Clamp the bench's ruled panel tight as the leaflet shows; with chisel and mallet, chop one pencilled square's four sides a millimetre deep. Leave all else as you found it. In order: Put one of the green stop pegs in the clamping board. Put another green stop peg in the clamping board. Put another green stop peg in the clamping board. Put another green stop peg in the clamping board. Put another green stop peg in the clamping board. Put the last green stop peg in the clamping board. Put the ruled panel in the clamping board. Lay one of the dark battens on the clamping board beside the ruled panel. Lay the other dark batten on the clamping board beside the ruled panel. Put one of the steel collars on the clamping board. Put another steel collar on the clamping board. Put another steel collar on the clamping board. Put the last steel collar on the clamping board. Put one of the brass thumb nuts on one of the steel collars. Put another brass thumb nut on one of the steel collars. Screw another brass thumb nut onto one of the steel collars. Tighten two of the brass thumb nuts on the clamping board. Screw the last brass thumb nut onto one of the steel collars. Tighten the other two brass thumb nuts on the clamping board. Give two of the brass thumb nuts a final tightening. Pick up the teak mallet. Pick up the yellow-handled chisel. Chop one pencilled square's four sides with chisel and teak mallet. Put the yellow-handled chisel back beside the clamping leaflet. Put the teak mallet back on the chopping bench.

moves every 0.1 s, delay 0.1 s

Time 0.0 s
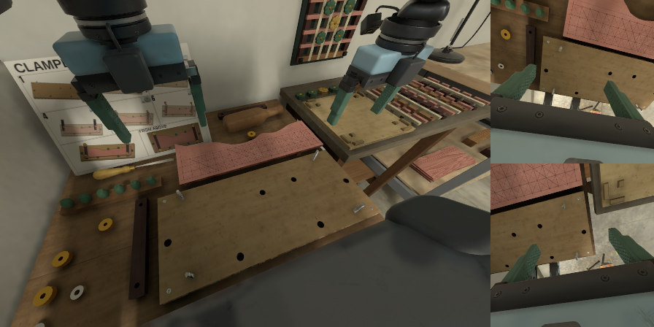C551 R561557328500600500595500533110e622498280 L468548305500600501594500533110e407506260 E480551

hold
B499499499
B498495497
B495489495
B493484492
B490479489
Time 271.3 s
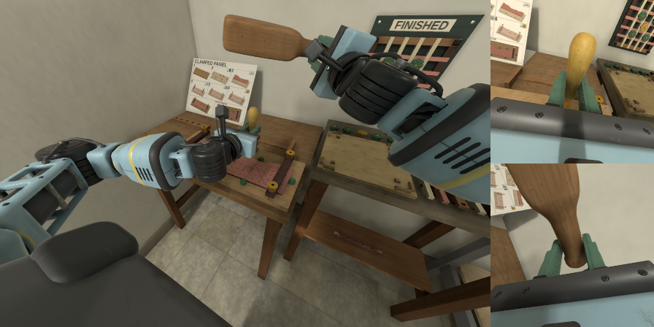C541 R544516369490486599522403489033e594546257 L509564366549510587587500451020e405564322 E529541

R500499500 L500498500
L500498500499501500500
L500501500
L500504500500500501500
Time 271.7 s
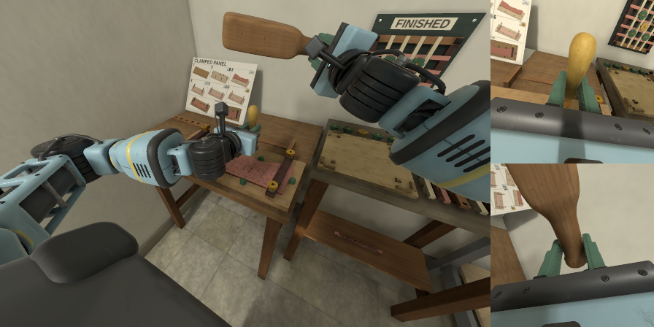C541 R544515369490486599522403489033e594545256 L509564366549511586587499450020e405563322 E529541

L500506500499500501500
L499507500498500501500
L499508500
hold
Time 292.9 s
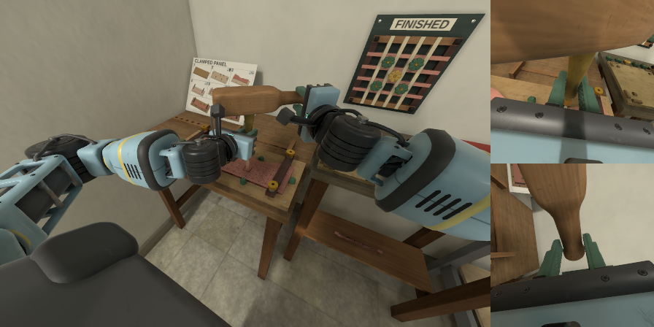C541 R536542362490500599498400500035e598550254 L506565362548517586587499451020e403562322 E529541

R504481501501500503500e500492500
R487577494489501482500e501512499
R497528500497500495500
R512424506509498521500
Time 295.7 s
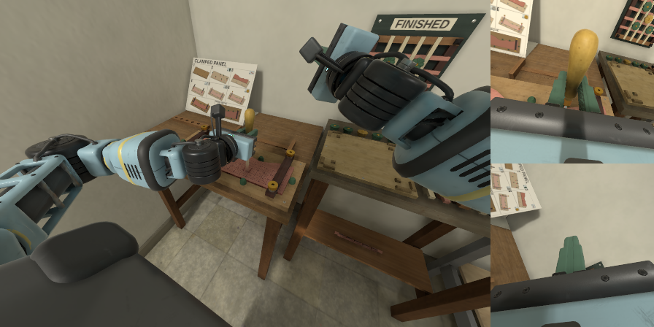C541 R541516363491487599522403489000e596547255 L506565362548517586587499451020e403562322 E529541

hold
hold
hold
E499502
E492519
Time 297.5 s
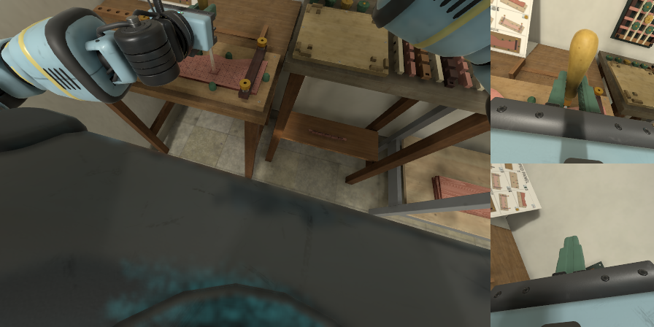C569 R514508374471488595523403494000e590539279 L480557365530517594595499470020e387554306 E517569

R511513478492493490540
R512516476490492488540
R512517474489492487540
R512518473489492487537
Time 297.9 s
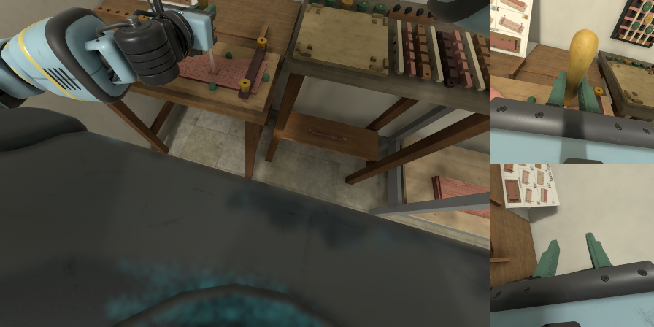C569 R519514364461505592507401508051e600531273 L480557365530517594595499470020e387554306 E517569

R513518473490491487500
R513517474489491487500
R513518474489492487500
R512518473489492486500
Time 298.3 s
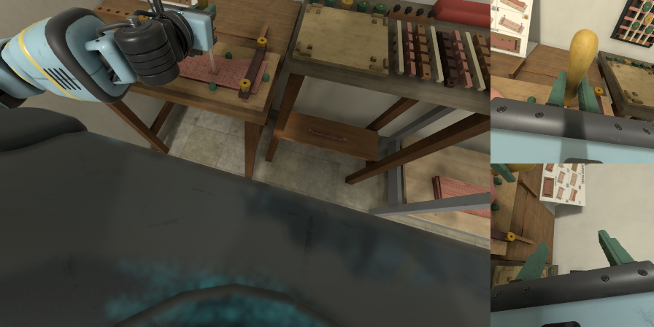C569 R525522351453530583484405525080e612516260 L480557365530517594595499470020e387554306 E517569

R513519473489491487500
R513518474489491487500
R514520474489492487500e507489485
R513520473489492487500
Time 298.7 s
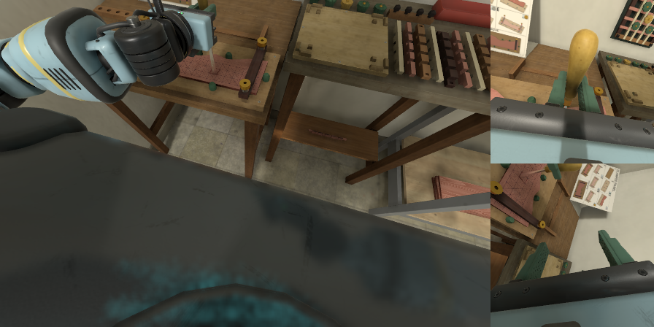C569 R530529341451549572465413535080e616511254 L480557365530517594595499470020e387554306 E517569

R514520472489492487500
R515520472489491487500
R516522472489491486500
R516523471490492487500
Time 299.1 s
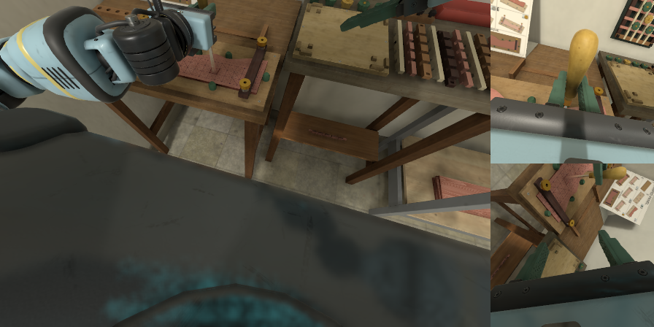C569 R537539328455571555442431543080e620509248 L480557365530517594595499470020e387554306 E517569

R516524471490492487500e504497492
R517524471489492487500
R516524471489492487500
R516525471489492487500
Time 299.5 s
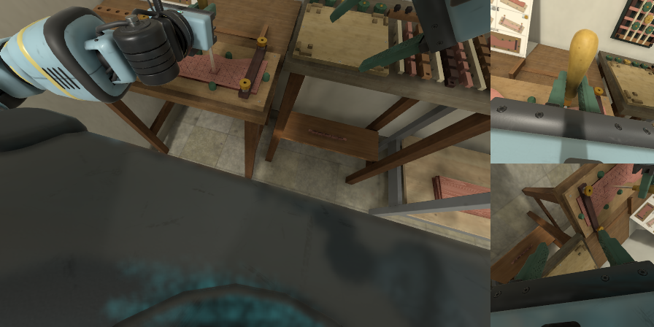C569 R543548316463584540427447544080e622509245 L480557365530517594595499470020e387554306 E517569

R517525472490492487500
R517524472490492487500
R517524472489492487500e500499499
R517524472489492487500e499498500
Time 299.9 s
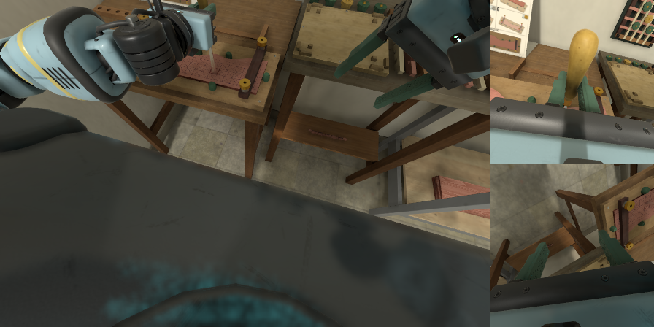C569 R550558304477595522414469541080e623510243 L480557365530517594595499470020e387554306 E517569

R517524472489491487500e499499501
R517523473490492487500
R515519476491493489500
R511514482493495491500
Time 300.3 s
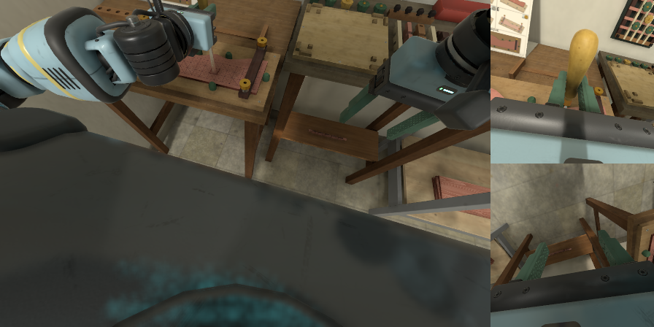C569 R558569291495600504405494532080e623510243 L480557365530517594595499470020e387554306 E517569

R506508490496497495500
hold
hold
hold
R500500500500500500460
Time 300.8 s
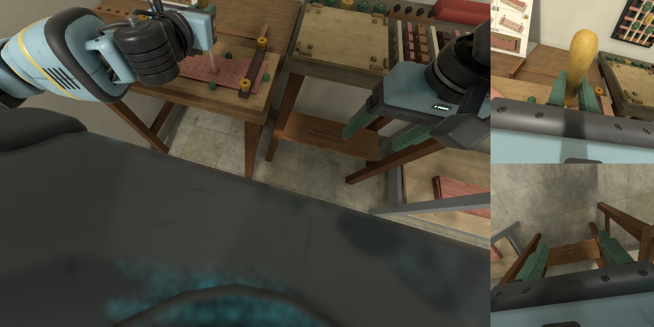C569 R560571288500600500404500529080e623510244 L480557365530517594595499470020e387554306 E517569

R500500500500500500460
R500500500500500500460
R500500500500500500460
R500500500500500500466
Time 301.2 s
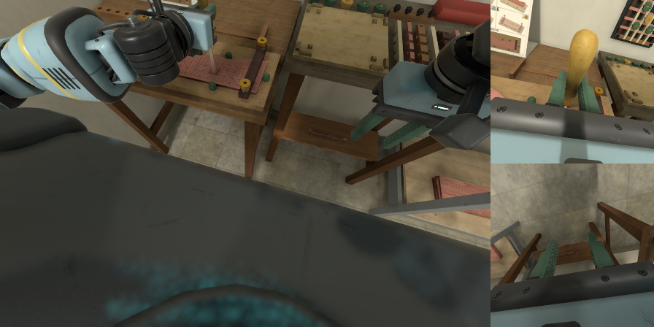C569 R560571288500600500404500529041e623510244 L480557365530517594595499470020e387554306 E517569

hold
hold
hold
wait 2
R503510497500505500540 L500493500
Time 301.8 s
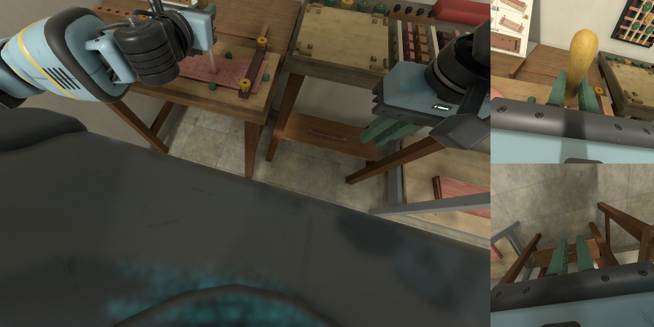C569 R560571288500600500404500529014e623510244 L480557365530517594595499470020e387554306 E517569

R506520494500511500540 L500486499501500499500
R510530491500516500540e508510493 L498478496501499499500
R512536489500520500540 L494475494499498499500
R512539487500522500540 L492483493494495498500
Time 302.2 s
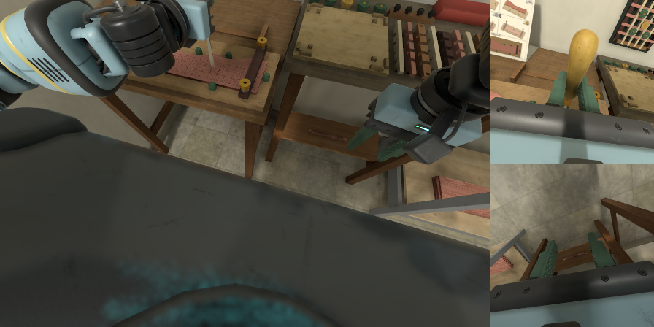C569 R563581286500600500411500546057e625513242 L479550364529516594596498471020e387552306 E517569

R512540487500522500526 L491494492489491496500
R512540487500521500500 L490502490487489495500
R512539487500521500500e508518492 L489505489487489494500
R511539486500521500500e506517493 L488507487487489494500
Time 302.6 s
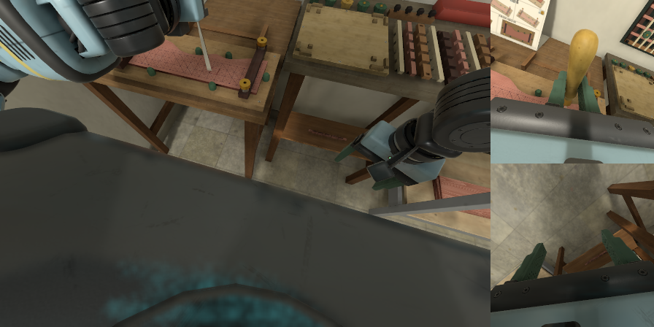C569 R568599280500600500431500572090e629522239 L475548360519530594598489484020e389549308 E517569

R510539486500521500500 L487508486486489495500
R509539486500522500500 L487508487486489495500e505495504
R509539486500522500500 L488508487486489495500e506495504
R508539486500521500500 L488509486487489495500e505498503
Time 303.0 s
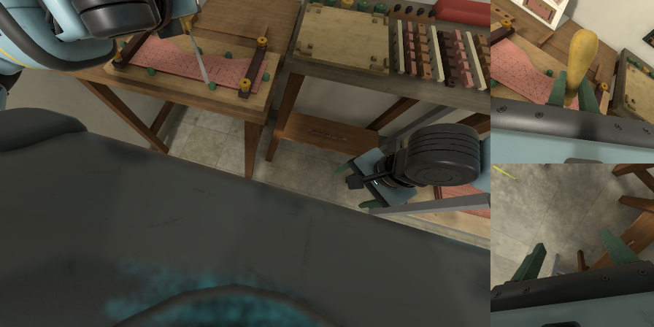C569 R573618273500600500461500592090e633533235 L469552354506550587597478506020e392547310 E517569

R508539486500521500500e505527490 L488510486487489495500e503499502
R507539485500522500500e505532487 L488510486486489494500e501495501
R507539484500522500500 L489511486486489494500e499491500
R506539484500521500500 L489510486487489495500e497488499
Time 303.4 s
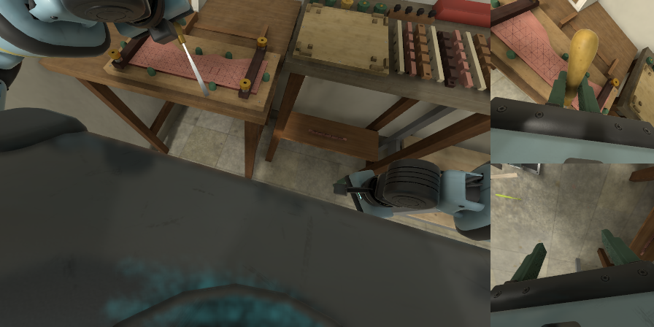C569 R576633267500600500488500599090e634542231 L465556348499564577594473523020e393546311 E517569

R505539484500521500500 L489512485487489495500e496490498
R504539483500521500500 L488514484486489495500e493490496
R504539483500522500500 L487515484486489495500e490491494
R503539483500522500500 L488516483486489494500e487491492
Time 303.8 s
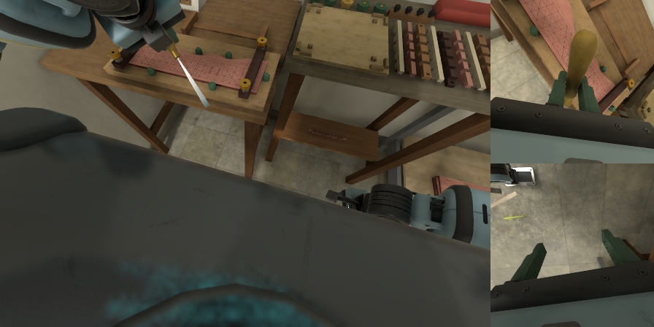C569 R578653259500600500524500597090e634555227 L459562341492580559585474546020e389541309 E517569

R502539483500521500500 L488518483486489494500e489495492
R502539483500521500500 L489518484487489495500e489495492
R502539482500522500500 L489519484487489495500e489495491
R501539481500522500500 L490518483486489494500e488499490
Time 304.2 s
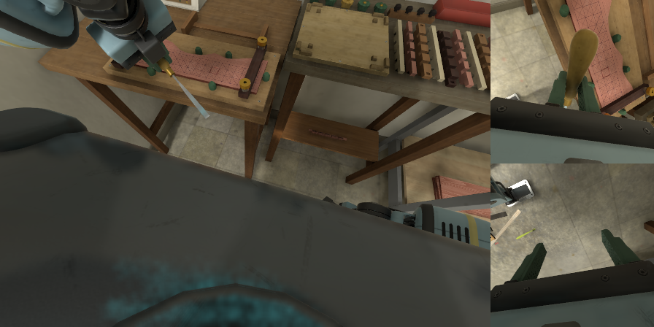C569 R579669252500600500554500584090e632566224 L454570334491591541573478564020e384538305 E517569

R500540480500521500500 L490518483486489494500e488504490
R500539481500521500500 L490518484487490494500
R499539481500522500500 L489519484486490495500
R499538481500522500500 L490518484486489495500
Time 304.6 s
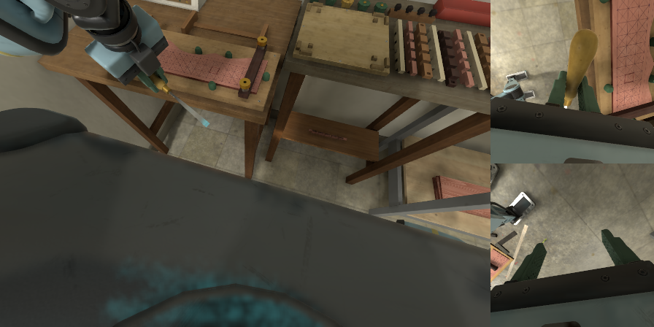C569 R579684244500600500575500566090e630574221 L450577327494597523562485577020e380540302 E517569

R499537481500520500500 L491517484487489495500
R499531485500516500500 L492514486489491495500
R499522489500512500500 L494511490492493496500
R500511494500507500500 L497506495495496498500
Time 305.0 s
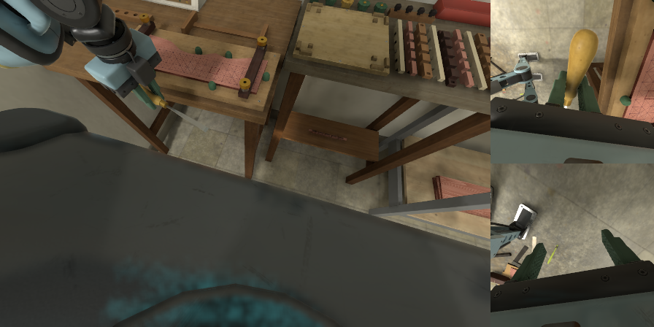C569 R579699237500600500590500543090e625585217 L447584321500600504549496587020e375542297 E517569

hold
hold
R500500500
E501497
E508481
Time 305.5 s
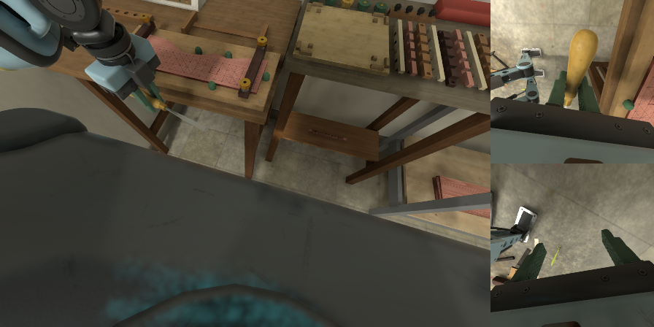C569 R579701236500600500592500540090e624587215 L446585320501600501547499588020e374543295 E517569

E520452
E533423
E539406
E537412
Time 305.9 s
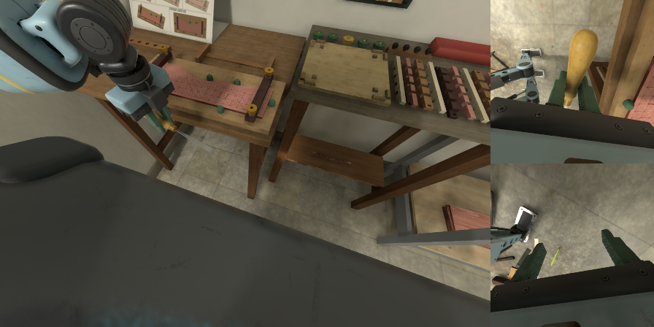C557 R579704226500600500595500531090e621590202 L454588322501600501555498583020e379546304 E522557

E525438
hold
hold
hold
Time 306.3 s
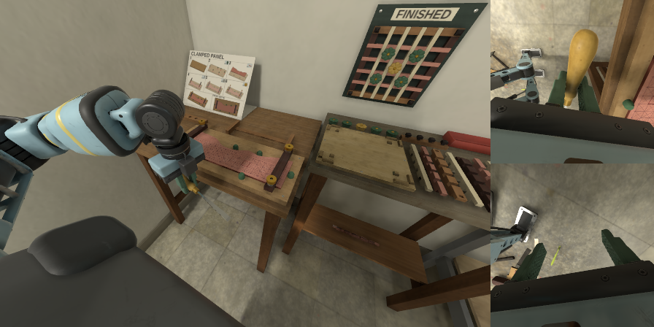C542 R577709216500600500598500521090e617594187 L463593324501600501564498577020e387550313 E528542

hold
hold
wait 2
B499502504
B498506513
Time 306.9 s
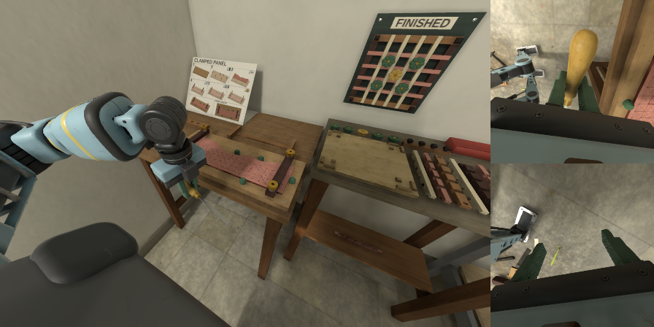C541 R577709215500600500598500521090e617595186 L464593324501600501564498577020e388551314 E529541

B496511524
B494516535
B491520545
B489524554
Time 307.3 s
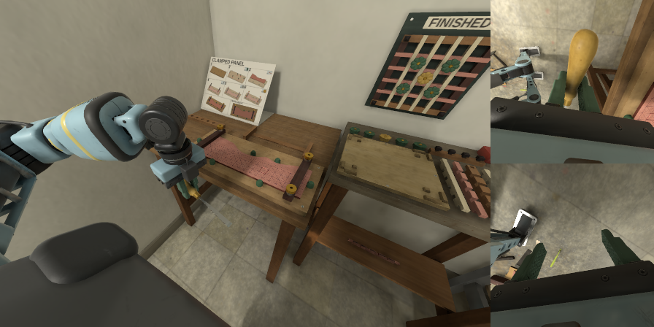C541 R577709215500600500598500521090e617595186 L464593324501600501564499577020e387551314 E528541

B488528562
B487530569
L499500500 B485532573
B484534577
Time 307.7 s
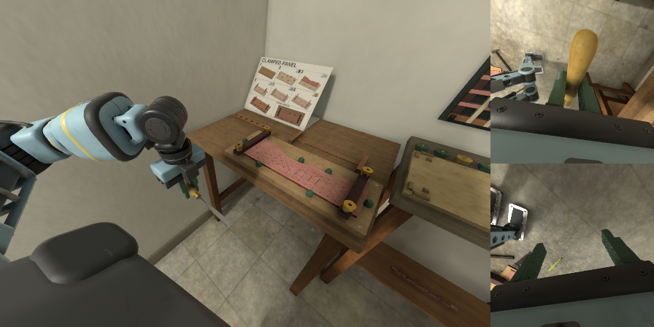C542 R577709215500600500598500521090e617595186 L464593324501600501564499577020e387551313 E529541

B484535579
B484535580
B484534579
B484533575
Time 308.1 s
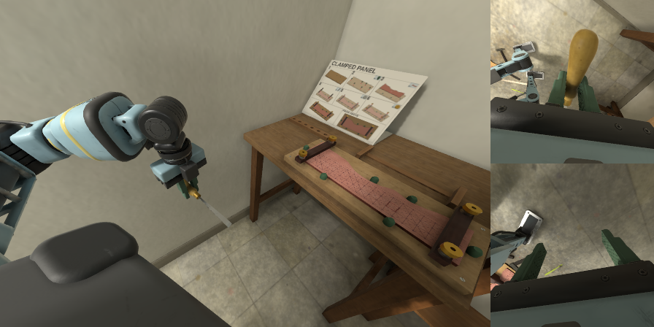C542 R577709215500600500598500521090e619595182 L464593324501600501564498577020e393551316 E529541

B485531571
B487529566
B489526559
B491522550
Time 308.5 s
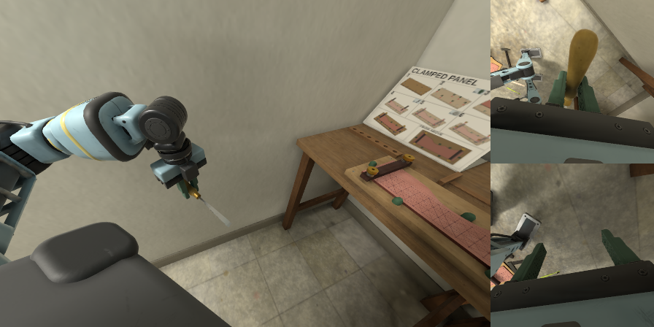C541 R578709215500600500598500521090e617595186 L464593324501600501564498577020e388551314 E529541

B492518541
B494514531
B497509520
B499504509
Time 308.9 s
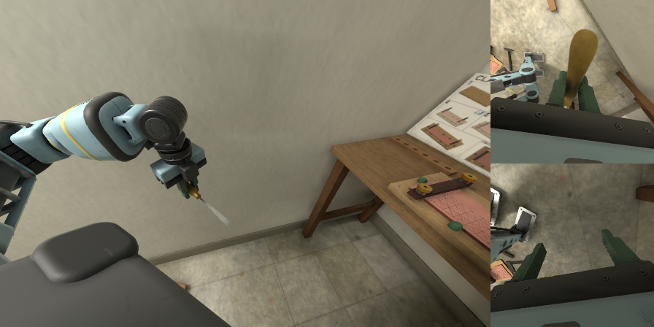C541 R578709215501600500598500521090e618595186 L464593324501600501564498577020e388551314 E529541

B501502506
B503503512
B506506523
B509509534
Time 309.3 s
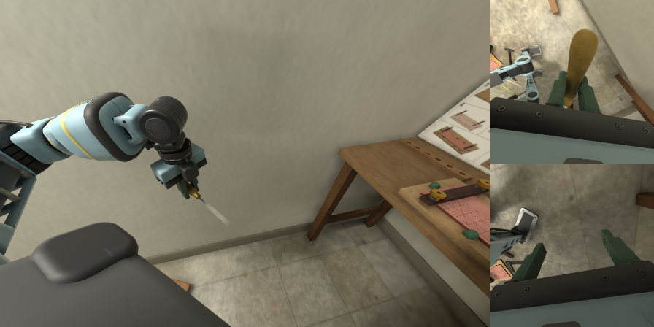C541 R577709215500600500598500521090e617595185 L464593324501600501564498577020e389551315 E528541

B512512545
B514515553
B516517561
B517518567
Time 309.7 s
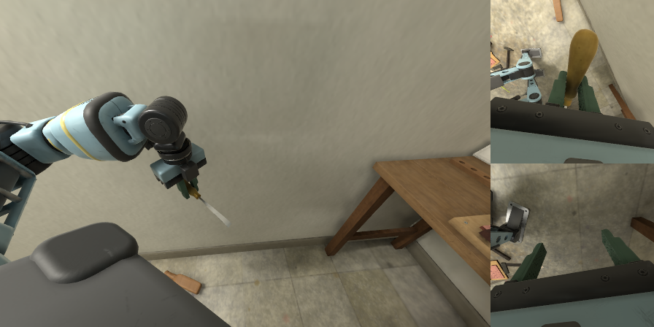C541 R577709215500600500598500521090e617595186 L464593324501600501564498577020e388551314 E528541

B518519573
B519521576
B520522579
B520522579
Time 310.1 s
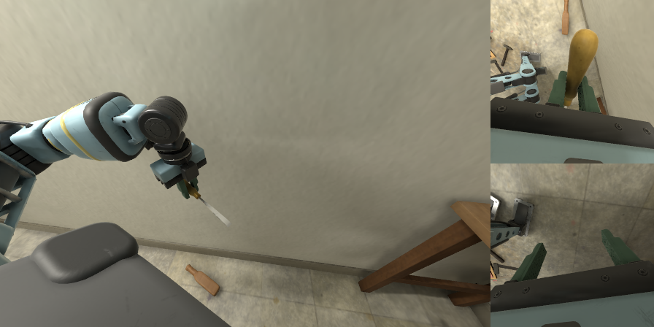C541 R577709215500600500598500521090e617595181 L464593324501600501564498577020e391551315 E528541

B519522579
B519521577
B518520574
B517518568
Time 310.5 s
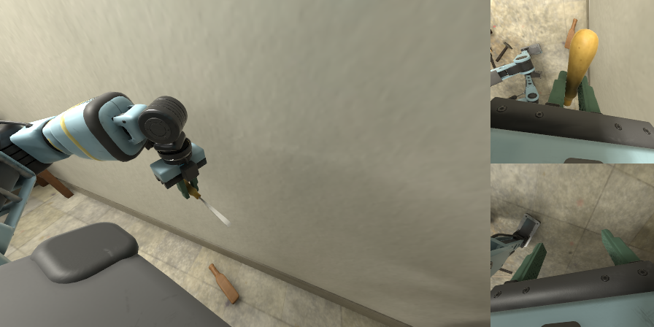C541 R577709215500600500598500521090e617595181 L464593324501600501564498577020e391551315 E529541

B516516562
B514514554
B512512546
B509510536
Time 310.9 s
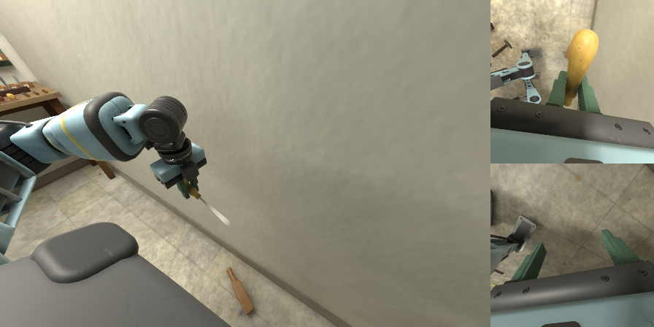C542 R577709215500600500598500521090e617595183 L464593324501600501564498577020e390551314 E529541

B507507526
B504504515
hold
hold
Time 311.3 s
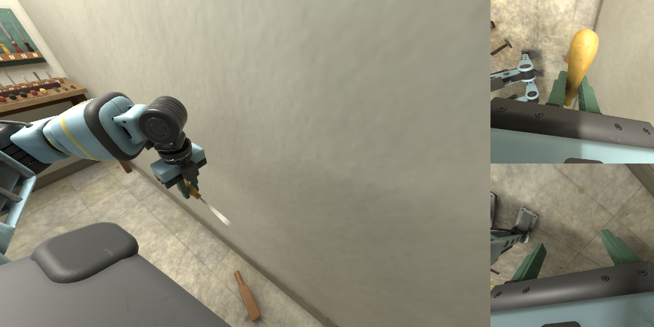C542 R577709215500600500598500521090e617595186 L464593324501600501564498577020e388551314 E529541

B500500500
R500502500 L500502500
R499505500e500505500 L500506500e500505500
R499510499e501511500 L500510500e500511501
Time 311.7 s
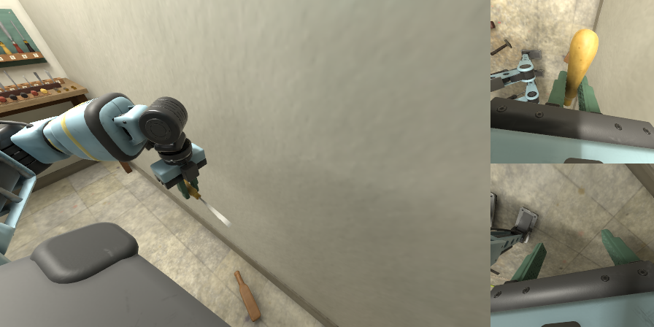C541 R577709215500600500598500521090e617595186 L464593324501600501564498577020e388551314 E529541

R500515499e501516500 L500515500e500516501
R500519499e501519500 L500519500e500519501
R500523500e500522501 L500523500e500521501
R500527500499500500500e498525502 L500526500499500500500e500523501
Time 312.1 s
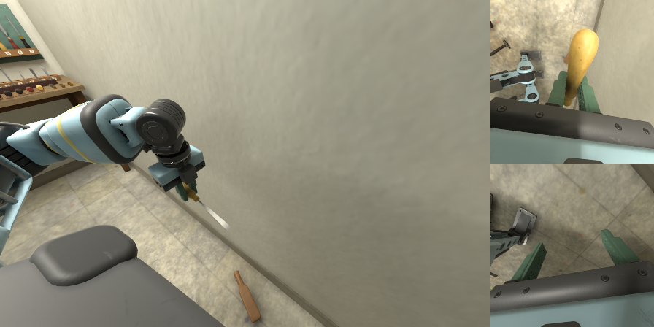C541 R576710213500600500598500521090e616595184 L463594322501600501564499577020e387551312 E529541

R500525500e499524502 L500525500e500522501
R499522500e501522501 L500522500e500521502
R500520500e502521501 L500520500e500521502
R500521500e502521501 L500521500e500521502
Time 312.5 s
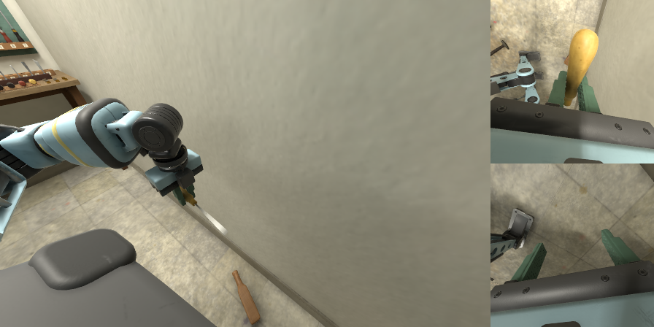C541 R575711210500600499598500521090e615595183 L462595320501600500564499577020e385550311 E529541

R500521500e502522501 L500522501e500521502
R500522501e502522500 L500522500e500522503
R500522500e502523501 L500522500e500523503
R500521500e503522500 L500520500e501523503
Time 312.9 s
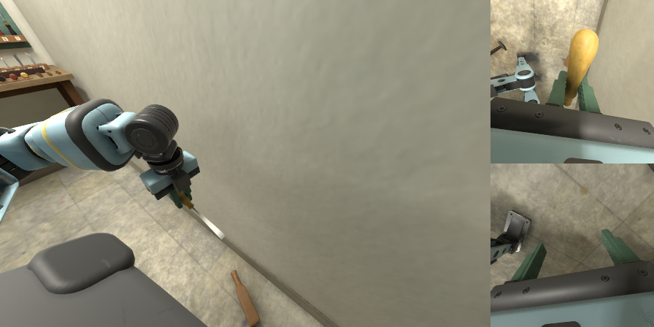C541 R573710208500600499598500521090e614594181 L460595317501600500564499577020e384549309 E529541

R500521500e503522500 L500520500e501522503
R501522500e503522501 L500522500e500522503
R501520500e503522501 L500521500e501522503
R500520501e503522500 L500520501e501522504
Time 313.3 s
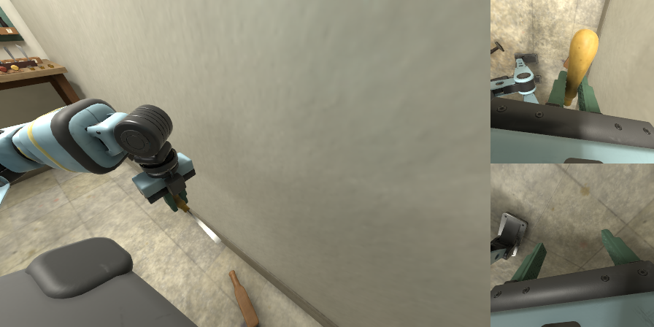C541 R572709205500600499598500521090e613594178 L458593314501600500564499577020e382548307 E529541

R500521501e503522501 L500520500e501522504
R500521500e503522501 L500520500e501522504
R500519500e504521500 L500519500e500521503
R500520500e504522500 L500519500e500522503
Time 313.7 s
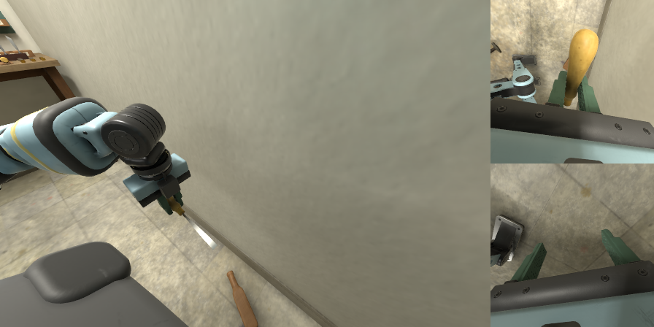C541 R570707201500600499598500521090e613594175 L457591311501600500564499577020e380548305 E529541

R500521501e504523501 L500520500e500523503
R501521501e504523501 L500521500e500523503
R501521501e504522501 L500521500e500522503
R501518501501500500500e504521501 L500518500e500521503
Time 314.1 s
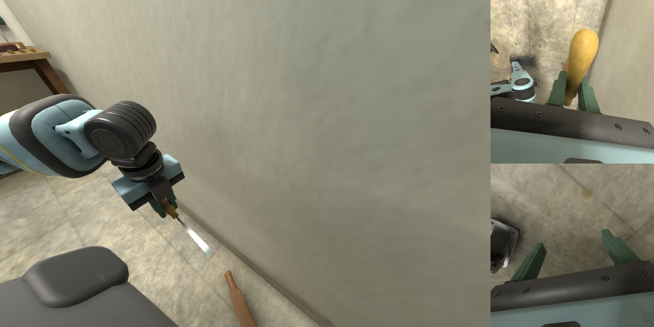C541 R568705198500600499598500521090e612591172 L455589308501600500564499577020e378546303 E529541

R500514501e505518500 L500513500501500500500e500520503
R500510501e504513499 L500509499e500514502
R500505501e501507500 Le500506501
hold
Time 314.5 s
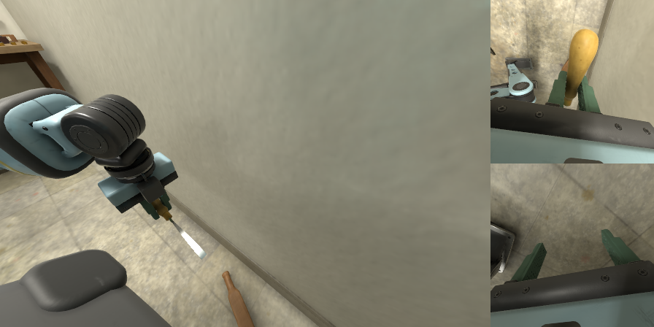C542 R567702196500600500598500521090e613591169 L453586305501600501564498577020e377545302 E529541

hold
hold
L500501500
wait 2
B501502500
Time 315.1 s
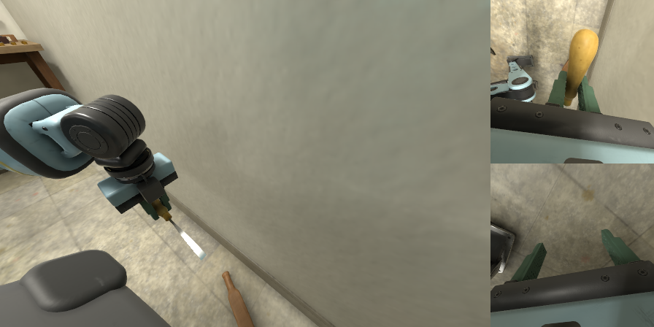C541 R567702196500600500598500521090e613591170 L453586305501600501564498577020e377546302 E529541

B502503500
B503504500
B504506501
B505507501
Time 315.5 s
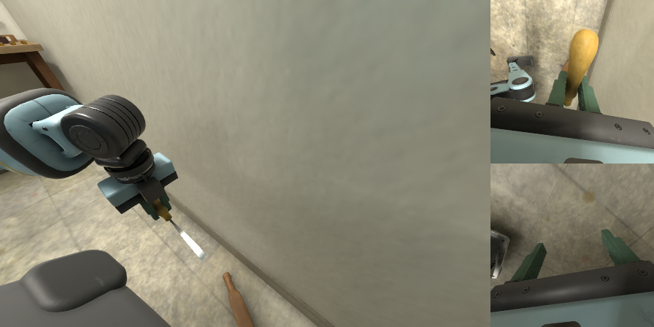C541 R567702196500600500598500521090e612591170 L453586305501600501564498577020e377546302 E529541

B506508501
B506508500
B506508500
B506508500
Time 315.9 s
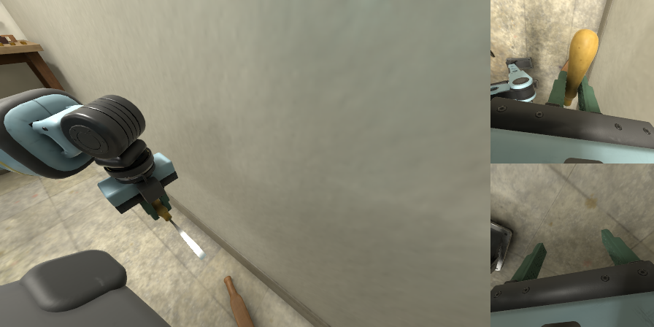C541 R567702196500600500598500521090e613591170 L453586305501600501564498577020e377546302 E529541

B505508501
B505507501
B504506501
B504505500
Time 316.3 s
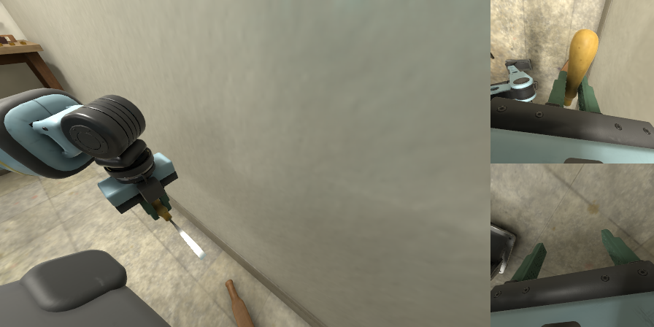C541 R567702196500600500598500521090e613591169 L453586305501600501564498577020e377546301 E529541

B503504500
hold
hold
hold
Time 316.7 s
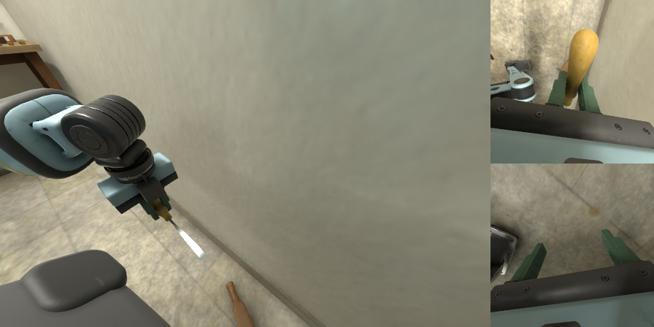C541 R567702196500600500598500521090e613591169 L453586305501600501564498577020e377546302 E529541

B501501500
hold
B501501500
B501502500
